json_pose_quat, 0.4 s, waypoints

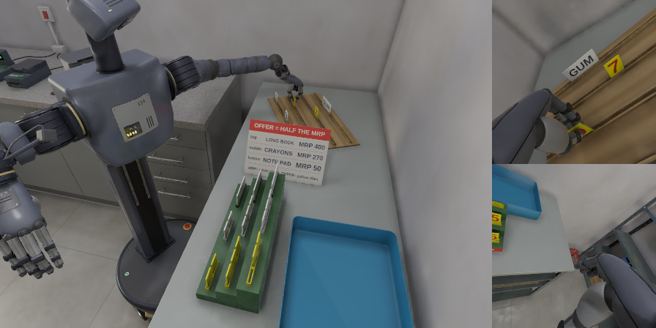R 369 -359 1155, 0 0 -100, 98 -17 0, 96, tips 15 -12 123, 21 106 124, 4 106 125, -13 107 122, -28 104 102. L 155 816 905, 1 2 -100, -61 -79 -2, 0, tips 15 -39 124, 23 -53 126, 6 -53 125, -10 -41 58, -21 -40 53. Base. Camera 884 -344 1641, -51 55 -66, 74 67 -1
{"right": {"position": [0.369, -0.359, 1.155], "rotation": [0.001, 0.766, 0.642, 0.000], "gripper": 0.096, "thumb": [0.015, -0.012, 0.123], "index": [0.021, 0.106, 0.124], "middle": [0.004, 0.106, 0.125], "ring": [-0.013, 0.107, 0.122], "little": [-0.028, 0.104, 0.102]}, "left": {"position": [0.155, 0.816, 0.905], "rotation": [0.009, -0.947, 0.322, 0.000], "gripper": 0.000, "thumb": [0.015, -0.039, 0.124], "index": [0.023, -0.053, 0.126], "middle": [0.006, -0.053, 0.125], "ring": [-0.010, -0.041, 0.058], "little": [-0.021, -0.040, 0.053]}, "base": [0.000, 0.000, 0.000]}

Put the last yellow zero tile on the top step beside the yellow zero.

{"right": {"rotation": [0.000, 0.764, 0.645, 0.001]}, "left": {"position": [0.164, 0.802, 0.971], "rotation": [0.007, -0.945, 0.326, 0.000], "thumb": [0.016, -0.052, 0.119], "index": [0.022, -0.045, 0.123], "middle": [0.006, -0.047, 0.122], "ring": [-0.010, -0.042, 0.056], "little": [-0.021, -0.041, 0.052]}}
